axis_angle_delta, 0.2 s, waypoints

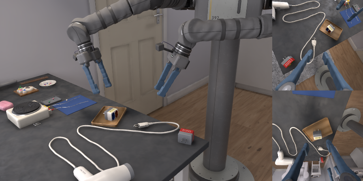R 618 -434 146, 6 35 -93, -99 14 -1, 65. L 589 -181 154, 19 -42 -89, -85 -52 7, 38. Camera 1461 107 545, -84 -38 -39, -39 92 -5

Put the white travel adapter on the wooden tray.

done
